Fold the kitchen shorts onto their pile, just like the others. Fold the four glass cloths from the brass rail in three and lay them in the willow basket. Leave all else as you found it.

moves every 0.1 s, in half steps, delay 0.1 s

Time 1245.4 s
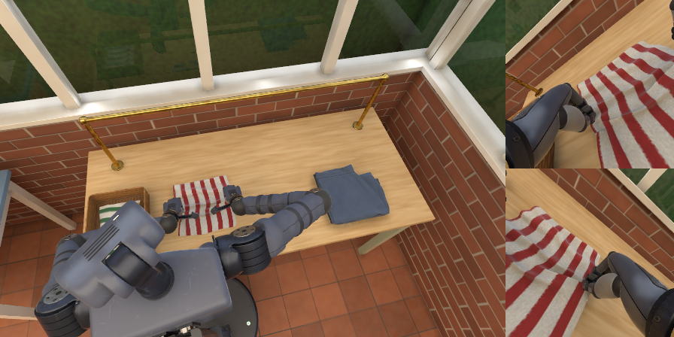C560 R480807384491599506471492595000t515542625i520550625m503549626r487547622l473549609e563723345 L429807370505599509520508402000t511458624i518452625m504451626r487453622l472451609e357744312

R500478500 L500480500498500500500
R502484500498500500500 L500482500t504490497i502504499
R500488500 L500488500t504485494i500508497m500504497
Lt503492497i500505498m500503498
Lt502499499i500501499m500501499
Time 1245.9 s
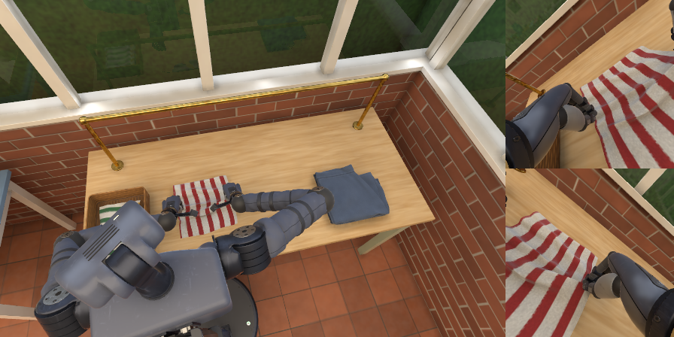C560 R480804384491599505471493595000t515542625i520550625m503549626r487547622l473549609e564721345 L429804370505599509520507402000t513456623i521450625m504449625r487449622l472447609e356743313

L500500500
Lt502498499
L500500500498500500500
L500500502496500498500t502504500i501495501m500495500r500494501l499494501
L501502506494500499500t501516501i501487502m500489500r500486501l499486501
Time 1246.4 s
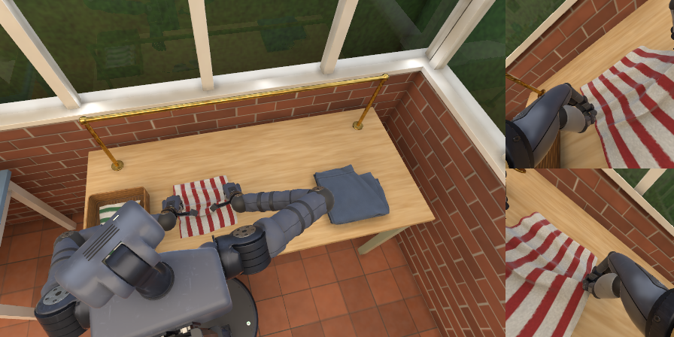C560 R481804384491599505471493595000t515542625i520550625m503549626r487547622l473549609e564721345 L429804370506600507520506402000t513458623i521449625m504448625r487448622l472446609e356743314

L499506508494500499500t501524501i501479501m500481500r500481500l500478500
L499506508i500483500m500485500r500480500
L501506508i499487499m500486500r500488499l501489499
L501506510t501503500l501495500
L499506510t501501500
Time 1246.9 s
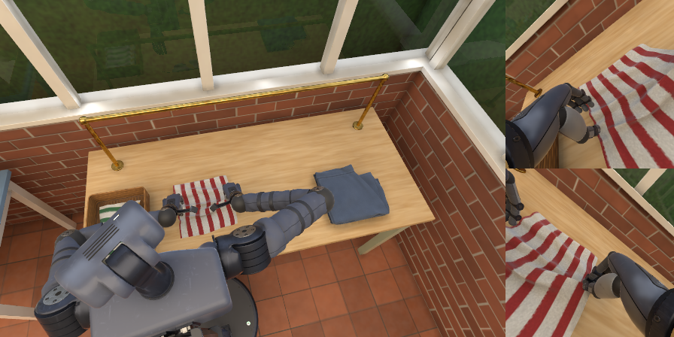C560 R481804384491599505471493595000t515542625i520550625m503549626r487547622l473549609e564721345 L429805373506600504520503402041t515482624i521425626m504425625r487425621l472423609e357742315

L499506510r500499500
L499508508
L501506508
L501506506
L499504506
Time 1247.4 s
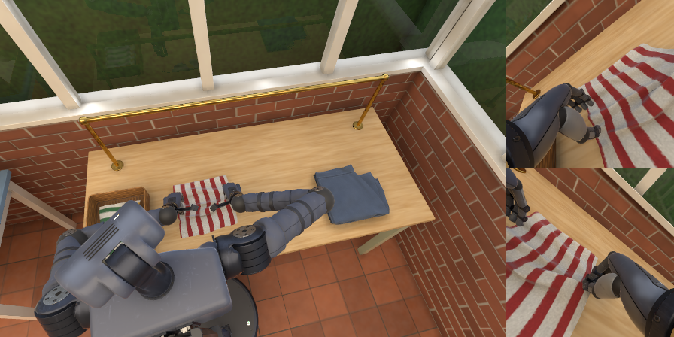C560 R480804384491599505471493595000t515542625i520550625m503549626r487547622l473549609e564721345 L429807375506600504520503402042t515482624i521425626m504425625r487424622l472422610e358743315

L498506504
L500508502
L502514498e502500502
L500516498
L500520500
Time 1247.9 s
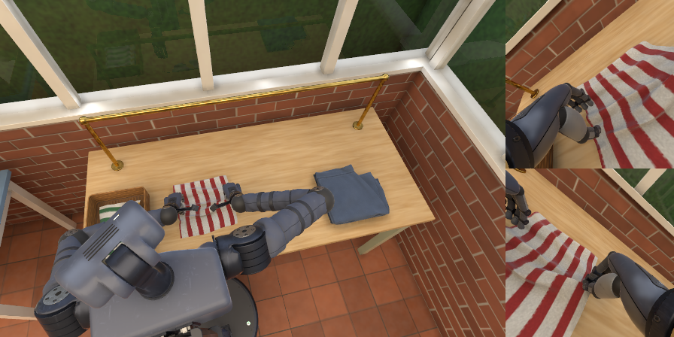C560 R481804384491599505471493595000t515542625i520550625m503549626r487547622l473549609e564721345 L429810375506600505520503402042t515482624i521425626m504425625r487424622l472422610e359743315

L500524500
L500522500
L500518500
L500514500
L500510500
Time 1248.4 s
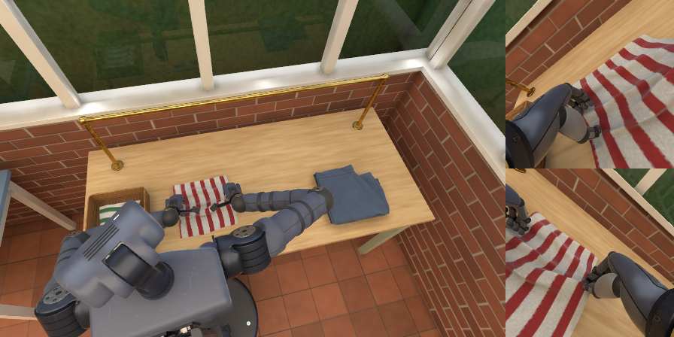C560 R480804384491599505471493595000t515542625i520550625m503549626r487547622l473549609e564721345 L429815375506600504520503402042t515482624i521425626m504425625r487424622l472422610e360745314

hold
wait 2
Lt500496500i500506500m500504500r500504500l500502500
Lt500495500m500505500r500505500l500503500
Lt500495500i500506500m500505500r500505500
L500502500502500500500t500496500i500507500m500505500r500505500l500503500
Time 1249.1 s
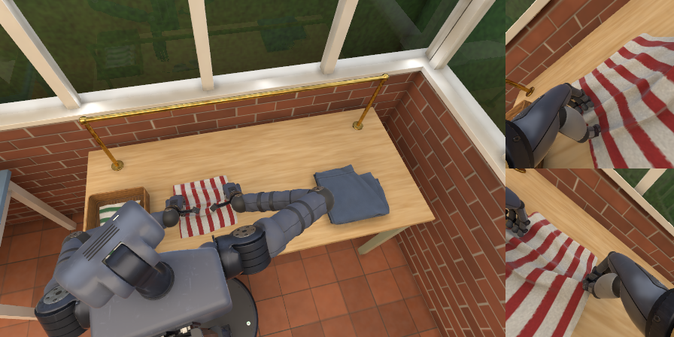C560 R481804384491599505471493595000t515542625i520550625m503549626r487547622l473549609e564721345 L429816375506600504520503402033t515478624i521430626m504429625r487429622l472425610e361746314

Lt500496500i500507500m500505500r500505500l500504500
Lt500496500i500507500m500505500r500505500
L498502498502500502500t500496500i500507500m500505500r500505500l500504500
Lt500496500i500507500m500505500r500505500l500505500
Lt500496500i500507499m500505500r500505500l500505500
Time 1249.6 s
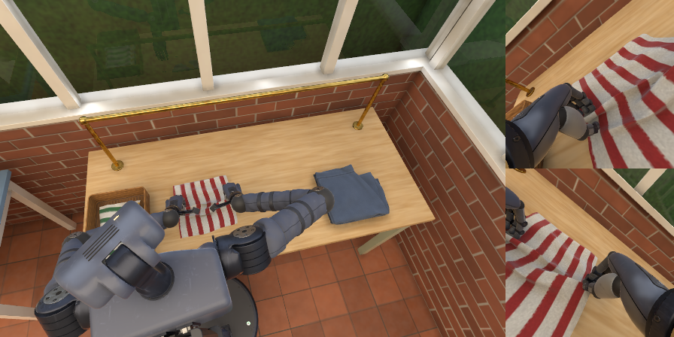C560 R481804384491599505471493595000t515542625i520550625m503549626r487547622l473549609e564721345 L429816375506600506520505402019t515473624i521441626m504437625r487436622l472430610e361746314

L500502500502500500500t500495500i500507499m500505500r500505500l500506500
L500502500504500500500t500495500i500506500m500505500r500505500l500506500
Lt500495500i500505500m500505500r500505500l500506500
L498502500504500502500t500495500i500506499m500506500r500505500l500507500
Lt500495500m500506500r500505500l500507500
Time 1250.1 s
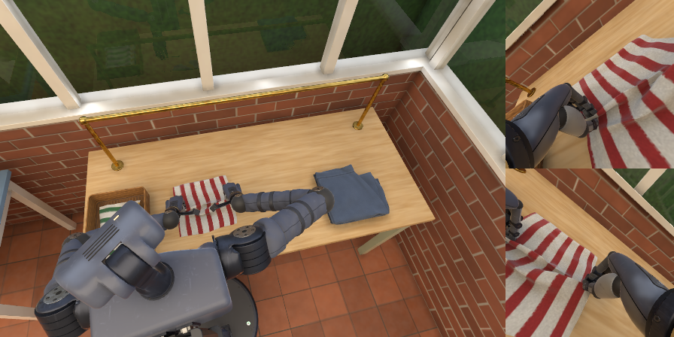C560 R481804384491599505471493595000t515542625i520550625m503549626r487547622l473549609e564721345 L429816375506600508520506402006t515468625i521449626m504443626r487443622l472439610e360746313

Lt500494500i500504499m500506500r500505500l501507499
L500502500502498500500t500493499m500506499r500505500l501507499
Lt500496499i500501500r500506500l500507500
Lt501487496i499506498m501504498
Lt502479493i498511496m501506497
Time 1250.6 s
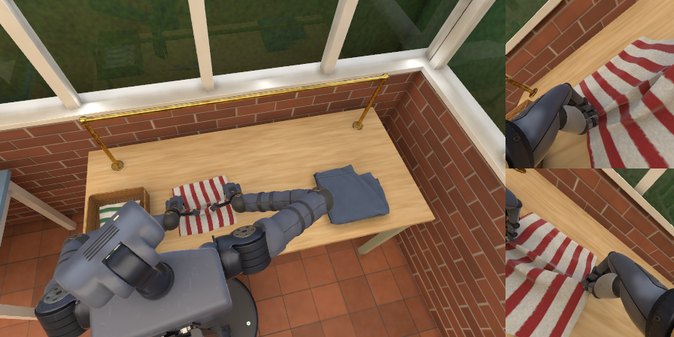C560 R481804384491599505471493595000t515542625i520550625m503549626r487547622l473549609e564721345 L429815375505599510520509402001t515466625i521451625m504449626r487452622l472450610e361747313

Lt503473489i498514494m501508496
hold
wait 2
L500498500
L500494498
L498486498
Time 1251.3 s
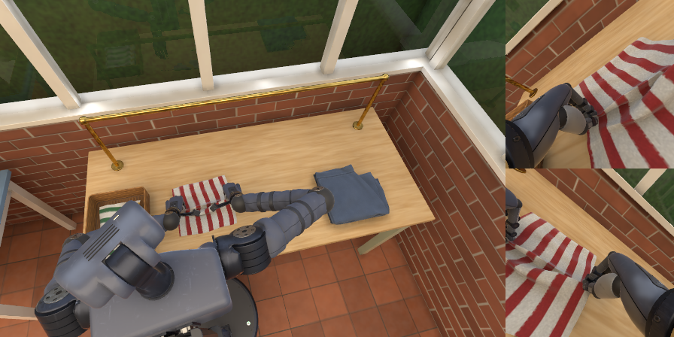C560 R481804384491599505471493595000t515542625i520550625m503549626r487547622l473549609e564721345 L429815375505599510520509402000t515465625i520451625m504450626r487453622l472451610e360747313

L500478496498500500500
L502472496e491484509
L502470496
L500472496
L500476496498500500500
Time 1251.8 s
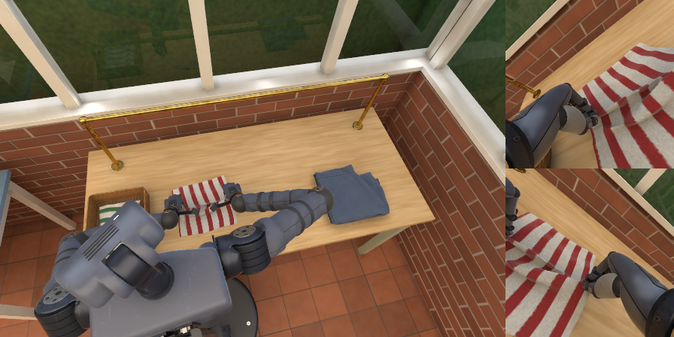C560 R481804384491599505471493595000t515542625i520550625m503549626r487547622l473549609e564721345 L429809374505599509520508402000t515464625i520451625m504450625r487453622l472451610e358744314

L500482498
L500488498
L500494498
hold
hold
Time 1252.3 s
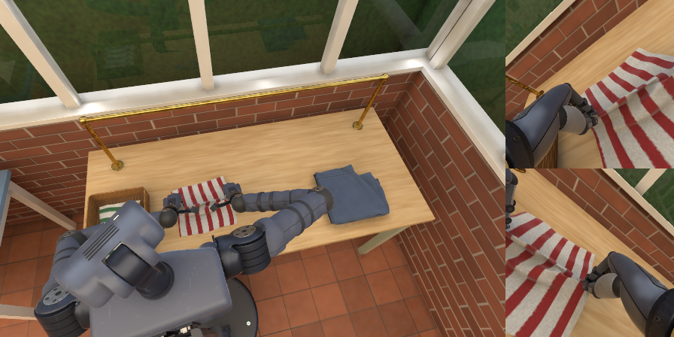C560 R481804384491599505471493595000t515542625i520550625m503549626r487547622l473549609e564721345 L429805373505600508520507402000t515464625i520451625m504450625r487453622l472451610e358743314

hold
Rt503524489i500486494 L500500500
R500500502500500498500t502513494i500497499m501501498r499507501l499506501
Rt500492499i500512501m500512500r499516501l497515501
R498500502498502500500t500481500i499524501m500521501r499524500l499528500
R496500502498502500500t500476501i500517499m500523500r500518500l500521499
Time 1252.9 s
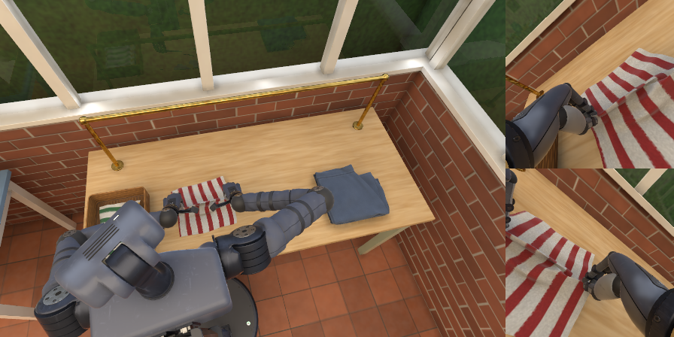C560 R481804384491600504471494596007t515537624i522559626m504559626r486562623l470563611e563721346 L429805373505600508520507402000t515464625i520451625m504450625r487453622l472451610e358743314

R497500504498502500500i499515499r502508499l502512499
R498502504m501507499r501506499l501504499
R498502504498502498500
R498502504
R498500504
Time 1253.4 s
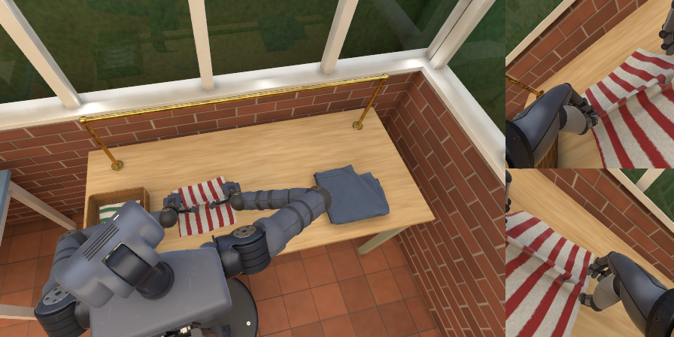C560 R480804385492600502473496596040t515519624i521574625m504575625r487574621l472577609e562722347 L429805373505600508520507402000t515464625i520451625m504450625r487453622l472451610e358743314

R498500504498502500500
R498500504
hold
hold
R500500500
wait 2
R498502502
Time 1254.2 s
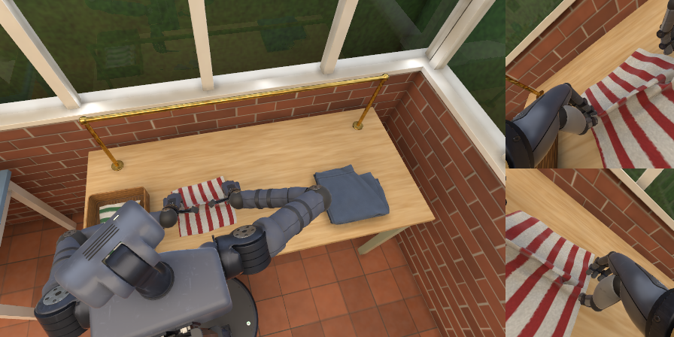C560 R480804386492600502473496596040t515519624i521574625m504575625r487575621l472577609e562722347 L429805373505600508520507402000t515464625i520451625m504450625r487453622l472451610e358743314

R499504506
R497504508
R497506510e491498511
R497508512e491500511
R497510512
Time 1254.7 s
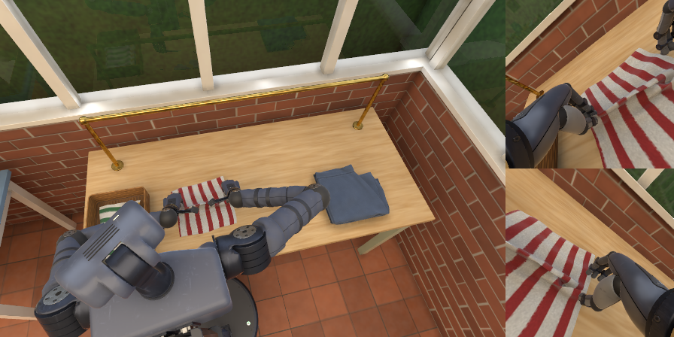C560 R479806389492600501473496596040t515519624i521574625m504575625r487575621l472577609e560722349 L429805373505600508520507402000t515464625i520451625m504450625r487453622l472451610e358743314

R497512510
R499512506
R500512502
R500514500
R500516500
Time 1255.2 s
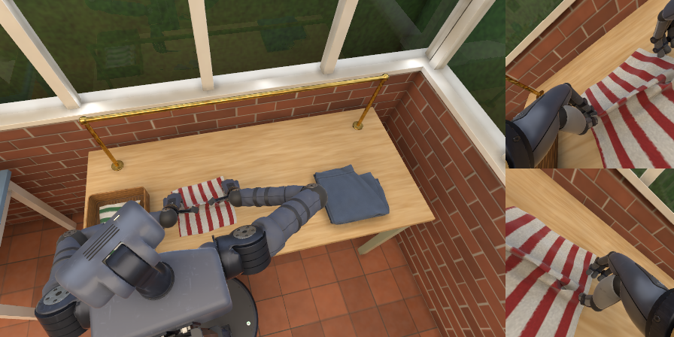C560 R479810390492600501473497596040t515519624i521574625m504575625r487575621l472577609e559724349 L429805373505600508520507402000t515464625i520451625m504450625r487453622l472451610e358743314

R500516498
R502514496
R501514492
R501512490
R503512490
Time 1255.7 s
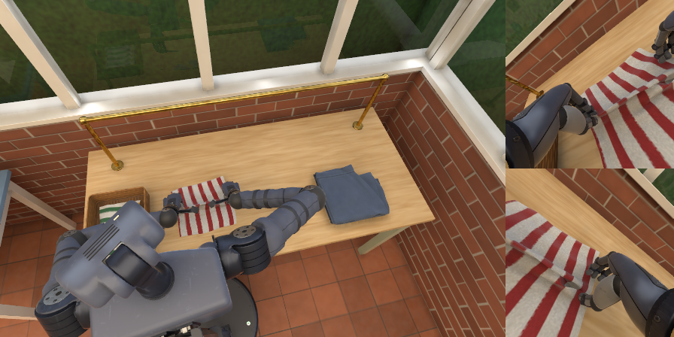C560 R479813389492600501473496596040t515519624i521574625m504575625r487575621l472577609e558726349 L429805373505600508520507402000t515464625i520451625m504450625r487453622l472451610e358743314

R503512492
R501510494
R499508494
R500504496
hold
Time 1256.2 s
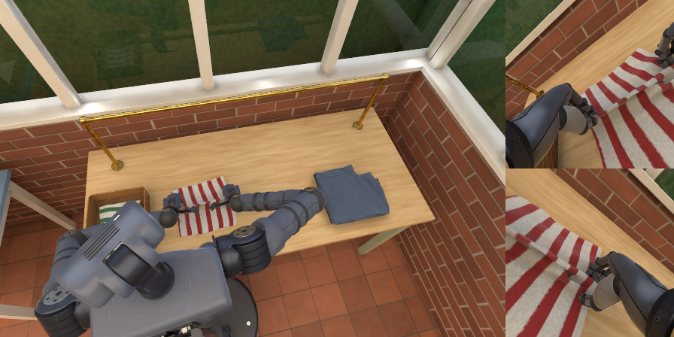C560 R479816387492600501473496596040t515520624i521574625m504575625r487575621l472577609e558727348 L429805373505600508520507402000t515464625i520451625m504450625r487453622l472451610e358743314

hold
R502502498t500495500i500504500m500503500r500504500l501504500
R502504496t500492500i500505500m500505500r500505500l501505500
R501504494t500491500
R501502492t500492500l500502500
Rt500494500
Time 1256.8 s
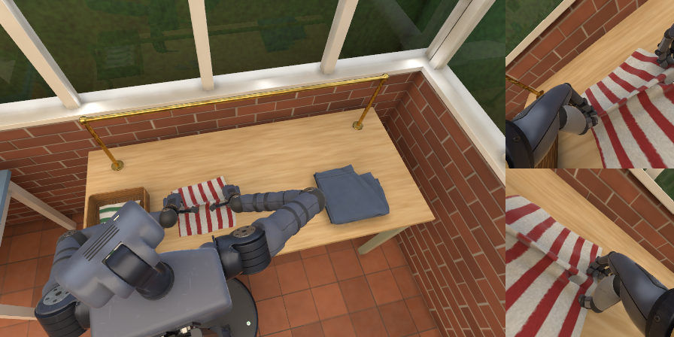C560 R480816386492600501473497596050t515514624i521579625m504580625r487579621l473582609e558727348 L429805373505600508520507402000t515464625i520451625m504450625r487453622l472451610e358743314

R502502496t500496500
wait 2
Rt500499501
hold
Rt500495501i500505500m500505500r500505500l500505500
R502504498498500498500t500492500i500507500m500507500r500507500l500506500
R502504496t500491500
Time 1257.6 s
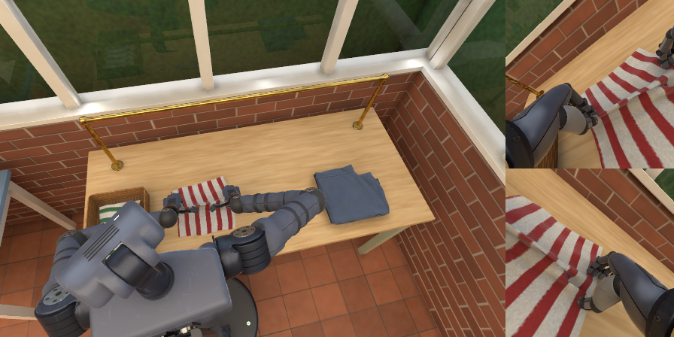C560 R480816386492600501473497596056t515511625i521582626m504582625r487582621l472585609e559727348 L429805373505600508520507402000t515464625i520451625m504450625r487453622l472451610e358743314

R501504494t500492499l500502500
R501504494l500501500
R503502494t500503500i500498500m500498500r500494500l500494500
Rt501512500i500494500m500496500
R502502498t501520499i500491499m500494499
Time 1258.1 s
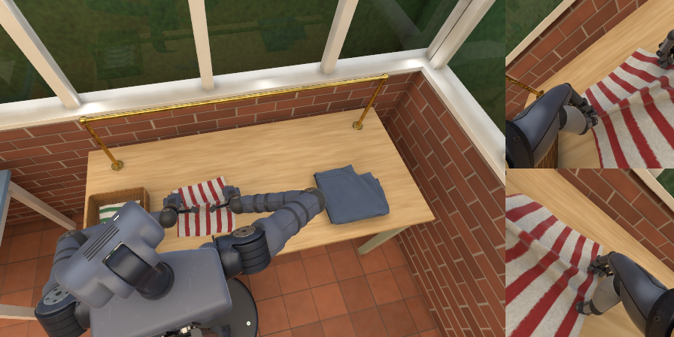C560 R480816384493600500473498596066t515505624i521585625m504586625r487583621l473585610e559727347 L429805373505600508520507402000t515464625i520451625m504450625r487453622l472451610e358743314

Rt501518499i500492499m500495499r500497500l500498500
Rt500511499i500494500m500494500r500495500l500495500
Rt499491501i500506501m500502501r500504500l500504500
Rt499482501i500510501m500506501r500508500l500508500
Rt499480500m499508500
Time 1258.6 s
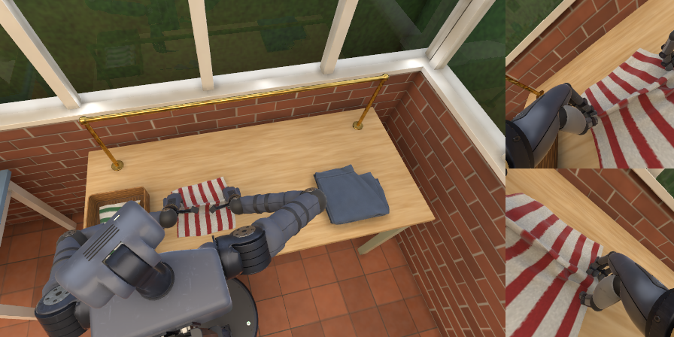C560 R480816384493600500473498596047t515518624i521579626m504581625r487580621l472583610e559727347 L429805373505600508520507402000t515464625i520451625m504450625r487453622l472451610e358743314

Rt500484499
Rt500490499m500501500
Rt500495499
Rt500499500
Rt500502500
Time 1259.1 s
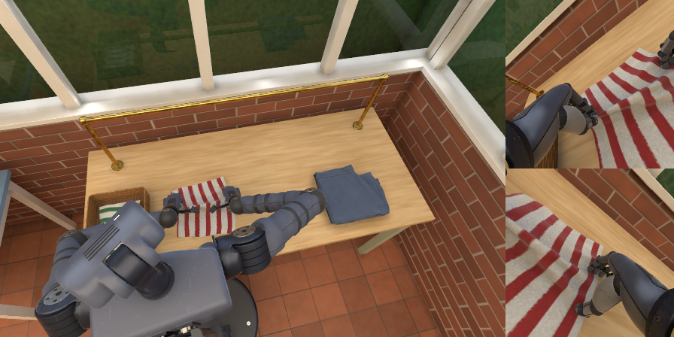C560 R480816384493600500473498596072t515500624i521586626m504586625r487586621l472589609e559727347 L429805373505600508520507402000t515464625i520451625m504450625r487453622l472451610e358743314

R500498500t500504501
R500488500502500502500t500505501
R500484500t500505500
Rt500505500
R498496500
hold
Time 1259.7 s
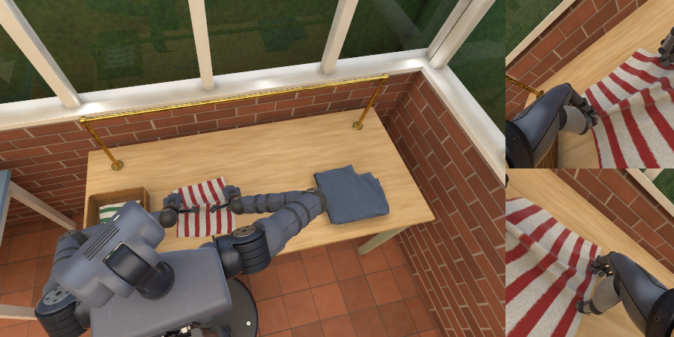C560 R480814384492600502473496596065t515506624i521586626m504586625r487586621l472589609e560726347 L429805373505600508520507402000t515464625i520451625m504450625r487453622l472451610e358743314

hold
hold
R500496500t500503500i500499500m500497500r500497500l500499500
R500492502t500511500i500490500m500489500r500489500l500491500
R500492504t500504500i500499500m500499500r500495500l500495500
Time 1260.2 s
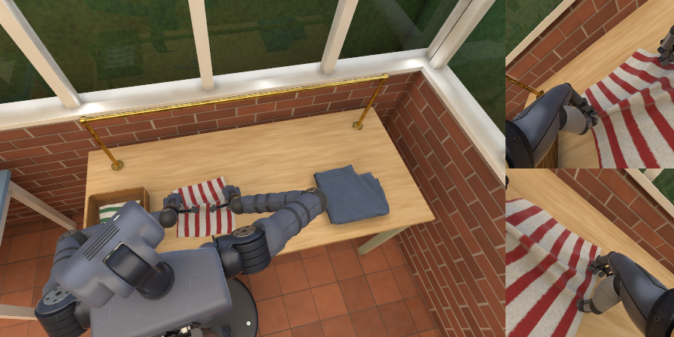C560 R480813384492600501473497596058t515510624i521583626m504583625r487583621l473585610e560726347 L429805373505600508520507402000t515464625i520451625m504450625r487453622l472451610e358743314

R499496506t500511499i500495499m500498499r500496500l500495499
R497498506t500503500i500495500m500496500r500497500l500498499
R497498506t500504500i500495500m500495500l500496500
R499500506i500496500m500495500
R498502504t500506500i500497500m500499500
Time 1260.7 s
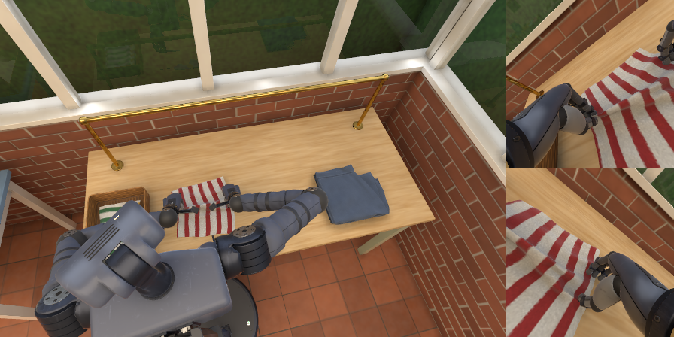C560 R480812386492600501473497596043t515518624i521576625m504576625r487576622l472578609e560726347 L429805373505600508520507402000t515464625i520451625m504450625r487453622l472451610e358743314

R500506502t501515498i500492499m500497500
R500510502t500499500i501500500m500499500
R500512500i500502500
R500512500
R500512500
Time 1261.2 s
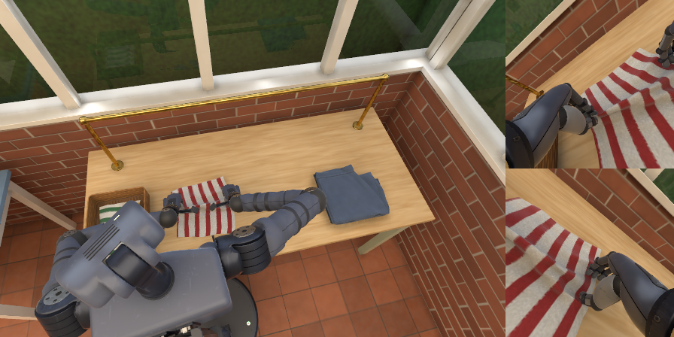C560 R480815386492600501473497596041t515519624i521575625m504575625r487576622l472578609e559727347 L429805373505600508520507402000t515464625i520451625m504450625r487453622l472451610e358743314

R500508500
R500504498
Re497496506
hold
R500502500
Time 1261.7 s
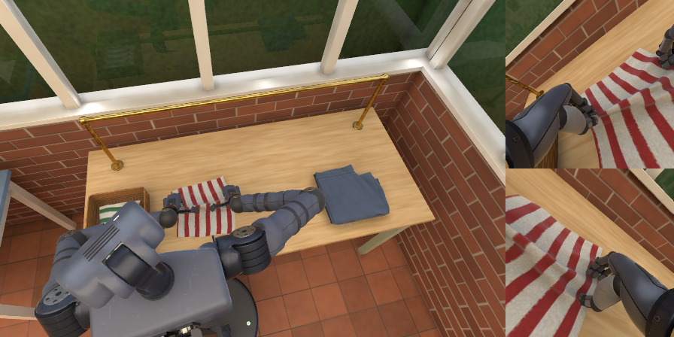C560 R480816386492600501473497596041t515519624i521575625m504575625r487576622l472578609e558727348 L429805373505600508520507402000t515464625i520451625m504450625r487453622l472451610e358743314

Rt500504500i500496500m500496500r500496500l500497500
Ri500495500m500495500r500495500l500496500
Ri500495500r500495500
Rt500504500i500495500m500495500r500495500l500496500
Ri500495500m500495500r500495500l500496500
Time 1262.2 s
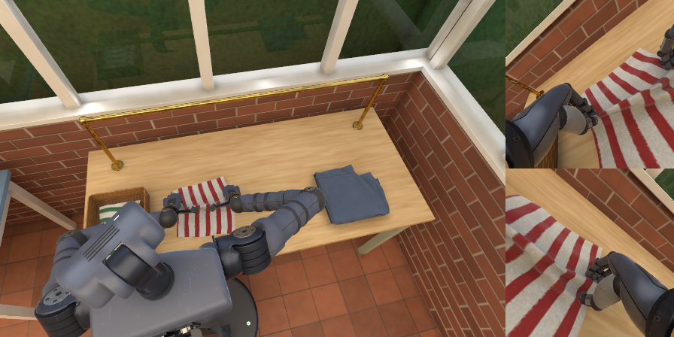C560 R480816386492600501473497596031t515522624i521568625m504569625r487569622l472573609e558727348 L429805373505600508520507402000t515464625i520451625m504450625r487453622l472451610e358743314

Rt500504500i500495500m500495500r500495500l500495500
Rt500504500i500495500m500495500r500495500l500495500
R500502500502500500500t500504500i500495500m500495500r500495500l500495500
Rt500504500i500495500m500495500r500495500l500494500
R500502500502502500500t500504500i500495500m500495500r500495500l500494500
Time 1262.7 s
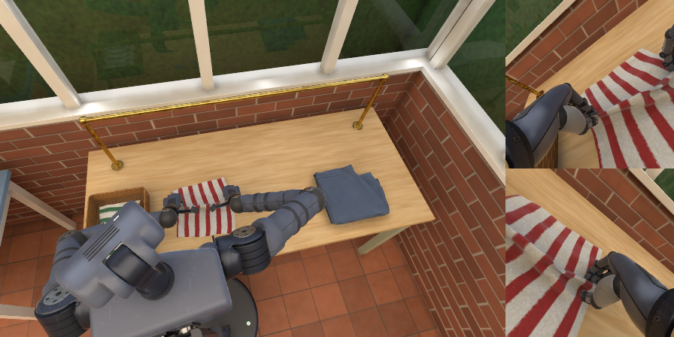C560 R480816386492600502473496596020t515526624i521561625m504562625r487562622l472566610e558727348 L429805373505600508520507402000t515464625i520451625m504450625r487453622l472451610e358743314

Rt500505500i500495500m500495500r500495500l500494500
R500502500502500502500t500505500i500495500m500495500r500495500l500494500
R500504500504500502500t500505500i500494500m500495500r500495500l500494500
R500502500504500502500t500505500i500494500m500495500r500495500l500494500
R500504498504500502500t499505500i500494500m500495500r500495500l501494500
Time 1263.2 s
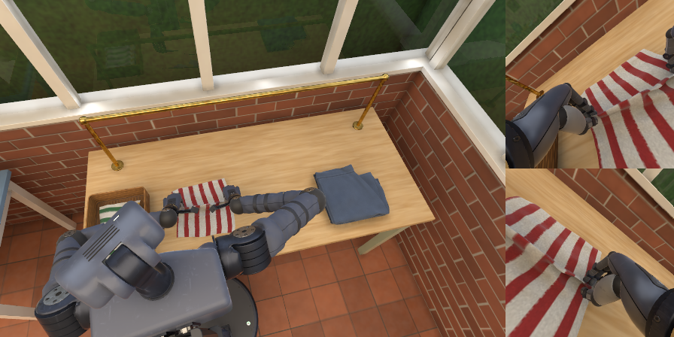C560 R480816386491599505474493596005t515533624i521553626m504554626r487554622l472555610e559728347 L429805373505600508520507402000t515464625i520451625m504450625r487453622l472451610e358743314

R500504500t500505500i500494499m500495500r500495500l501494500
R502504500502500500500t500505500i500494499m500494500r500495500l501495500
Rt500507500r500495500
Rt500508498i500495498m500498498
Rt501518494i499490496m500495497
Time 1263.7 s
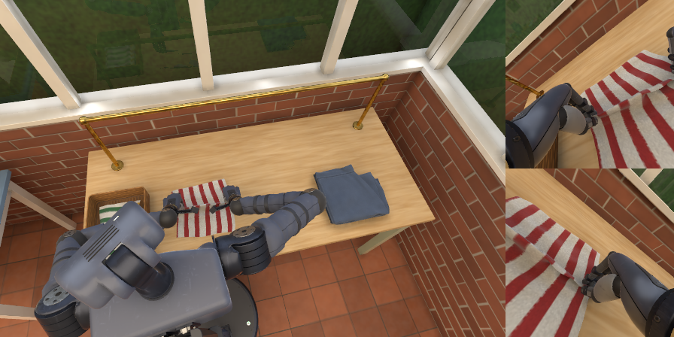C560 R480815386491599506474492596000t515535626i521549625m504551626r487547622l473549610e559728347 L429805373505600508520507402000t515464625i520451625m504450625r487453622l472451610e358743314

R502506500t502526490i498486494m500492496
Rt502528489i498486494m501491496
hold
hold
hold
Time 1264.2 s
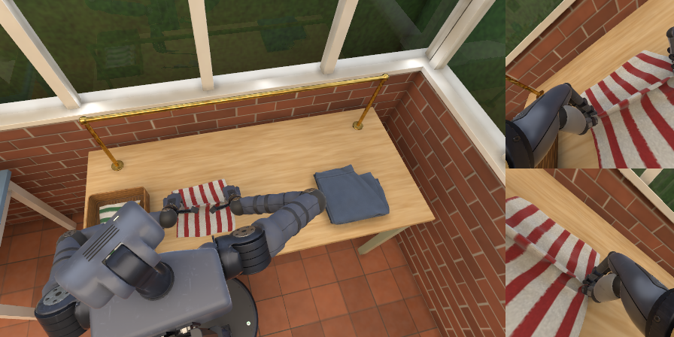C560 R480815386491599506474492596000t515535625i519549625m505549626r487547622l473549610e559728347 L429805373505600508520507402000t515464625i520451625m504450625r487453622l472451610e358743314

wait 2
R502500498 L500496500
R502492498502502500500 L500492500
R500482500 L500488502502502500500
R500472500502500502500 L500484502
R500462500 L498480500504500500500
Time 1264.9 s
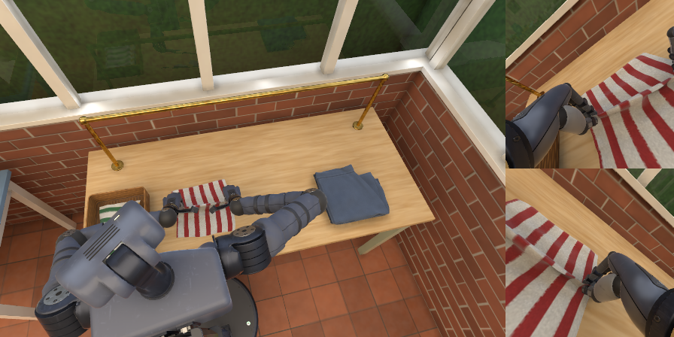C560 R480811386490599508474490596000t514536625i519549625m505549626r487547622l473549610e560726346 L429802374505599509520508402000t515464625i520451625m504450625r487453622l472451610e357743315

R502460500502500500500 L498478498504500502500e495488505
R502458500502500500500 L500478498
R502458500502500502500 L500478502504500502500
R500458500504500502500 L500480500
R500460498 L498478500504502500500
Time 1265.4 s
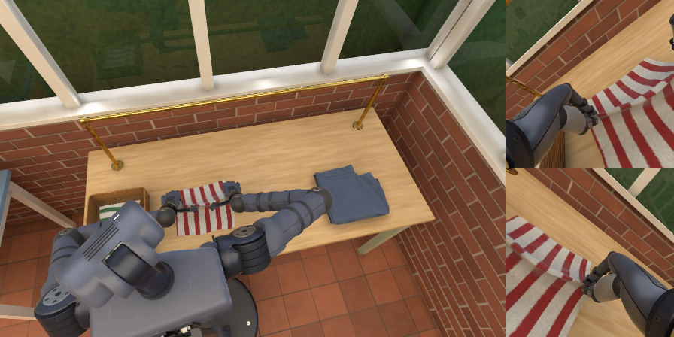C560 R480801386490599510475488596000t514536625i519549625m505549626r487547622l473549610e564721345 L429797374505599513519512403000t515464625i520451625m504450625r487453622l472451610e356740315

R500464498502500500500 L498480500
R500468500 L498482500502500500500
R500474500 L500486500502500502500
R500482500 L500492500
L500496500
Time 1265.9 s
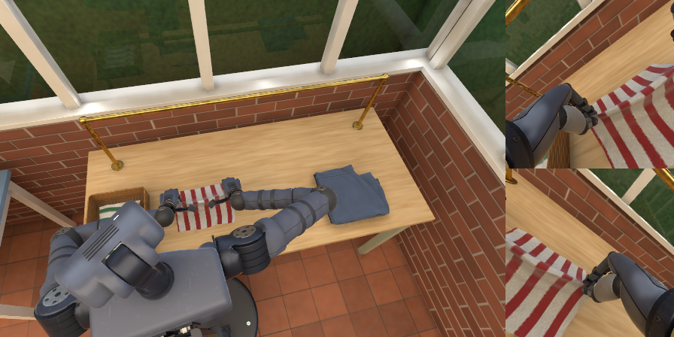C560 R480793386490599511474487596000t514536625i519549625m505549626r487547622l473549610e566718345 L429793374504599515518514403000t515464625i520451625m504451625r487453622l472451610e355739316

hold
hold
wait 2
R500490500502500502500 L500490500502500500500
R498478502504500503500 L498478500504500500500
R497464506506498503500 L496464502506498499500e491486507
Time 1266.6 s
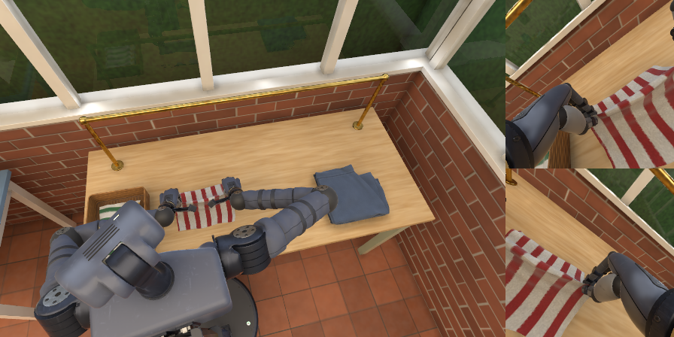C560 R480791386489599512475486596000t514536625i519549625m505549626r487547622l473549610e566717344 L428791374504599516518515403000t515464625i520451625m504451625r487453622l472451610e354739316

R493452509508496503500 L494454503508498501500e491480509
R489442511509496505500 L492444503510498501500e489480507
R488436514509496505500 L491436505510498501500e487478506
R486436514511496505500 L487436508510498501500e487478506
R486436518511498505500 L487436510512498501500e485476506
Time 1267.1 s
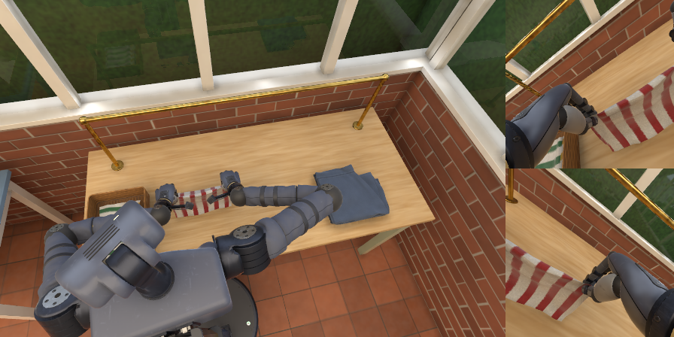C560 R477777390485597519472477593000t514536625i519549625m505549626r487547622l473549610e568712344 L426777375504597524520523405000t515464625i520451625m504451625r487453622l472451610e351733318

R484438518511496505500 L487438508512498501500e487478506
R482438518511496505500 L485438510512498501500e487478506
R482440518509496507500 L485442510510498501500e486478504
R482442520509496507500 L483442510510498501500e486476504
R480444521509496505500 L483444510510496501500e486476504
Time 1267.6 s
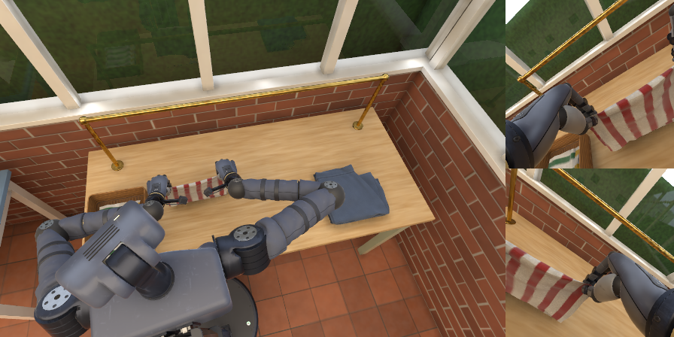C560 R473760395479594527471467590000t514536625i519549625m505549626r487547622l473549610e569708345 L422760378503594534522533408000t515464625i520451625m504451625r487453622l472451610e347727319

R478446521509494505500 L481444512510496501500e489476505
R477444525509494505500 L480446515510496501500e488476503
R475446527509494505500 L478446515508496501500e488476501
R473446525507494505500 L476446515508496501500e488474501
R471448526507494505500 L476448517510496501500e488472501
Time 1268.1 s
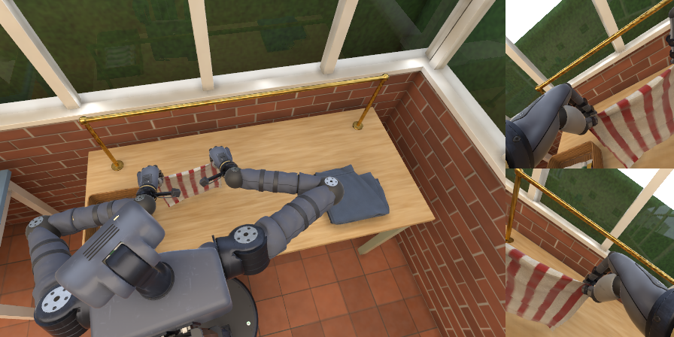C560 R466746402474590533468459585000t514536625i519549625m505549626r487547622l473549610e566706349 L417745382501591542525541412000t515464625i520451625m504451625r487453622l472451610e344720320

R469448530509494505500 L474450517510496501500
R467448530509494505500 L472450519508494501500
R467450530507494505500e481492524 L470450520508494501500
R466450532507494507500e475486527 L470450520510496501500
R464452535509494507500e473490527 L468452522510496501500
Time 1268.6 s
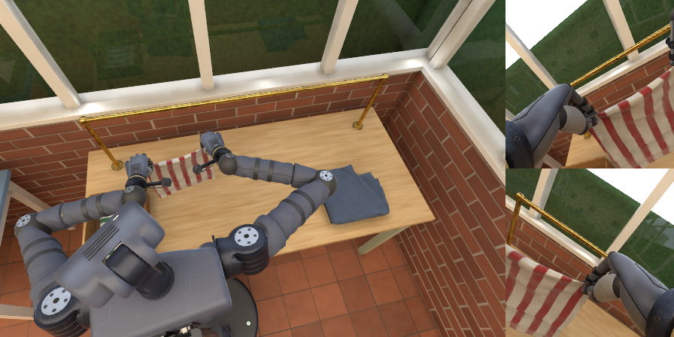C560 R458732410467587537465452581000t514536625i519549625m505549626r487547622l473549610e561704355 L409732388498587550528548417000t515464625i520451625m504451625r487453622l472451610e340714319

R462454533509494505500e471498528 L466454522508496501500
R465460530506494503500 L470458520508496501500
R469466528506496503500 L472466517508496501500
R476474521504498503500 L480474515
R484480514504498503500 L487482510504498500500
